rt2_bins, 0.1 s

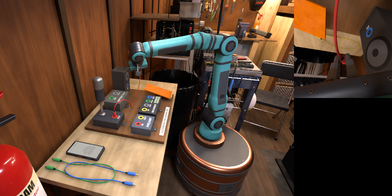R 529 372 170, 35 -48 -81, 65 74 -16, 14. Camera -137 1185 596, 51 -70 -51, -80 -60 2

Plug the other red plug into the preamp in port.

0 119 148 135 113 138 155 254
